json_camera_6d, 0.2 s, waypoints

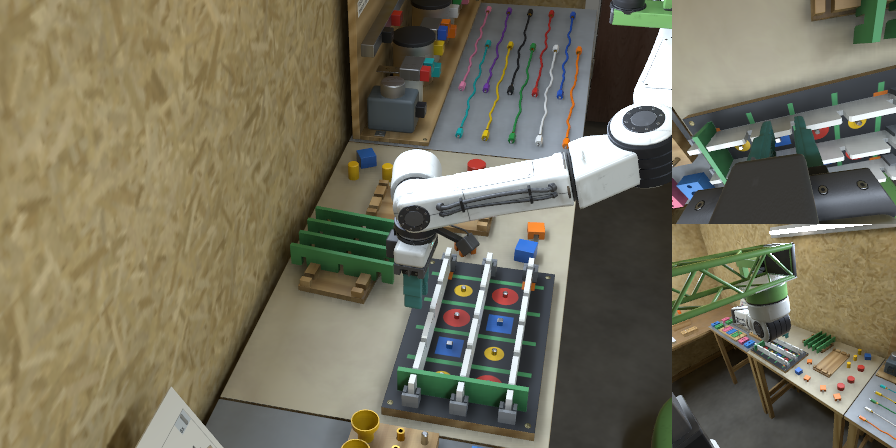R 132 115 1508, 5 81 58, 32 -57 76, 26. Base. Camera 1081, -4 -81 -59
{"arm": {"position": [0.132, 0.115, 1.508], "rotation": [-0.946, -0.150, 0.286, 0.319, -0.566, 0.760], "gripper": 0.026}, "base": [0.000, 0.000, 0.000]}

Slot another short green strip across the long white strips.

{"arm": {"position": [0.104, 0.090, 1.552], "rotation": [-0.941, -0.163, 0.296, 0.335, -0.564, 0.755], "gripper": 0.026}, "base": [0.000, 0.000, 0.000]}
